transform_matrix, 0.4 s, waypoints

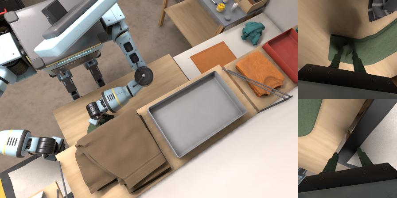R 457 -296 858, -1 0 -100, 71 -70 0, 59. L 386 -39 789, -2 0 -100, 55 -83 -2, 34. Base. Camera 741 -49 1988, -25 27 -93, 53 84 10
right matrix: 0.704 0.710 -0.006 0.457 0.710 -0.704 -0.002 -0.296 -0.005 -0.003 -1.000 0.858; gripper: 0.059
left matrix: 0.832 0.555 -0.020 0.386 0.555 -0.832 0.005 -0.039 -0.014 -0.015 -1.000 0.789; gripper: 0.034
base: 0.000 0.000 0.000

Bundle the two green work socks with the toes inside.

right matrix: 0.704 0.710 -0.006 0.456 0.710 -0.704 -0.002 -0.297 -0.006 -0.003 -1.000 0.858
left matrix: 0.833 0.551 0.052 0.408 0.553 -0.828 -0.097 -0.072 -0.011 0.110 -0.994 0.792
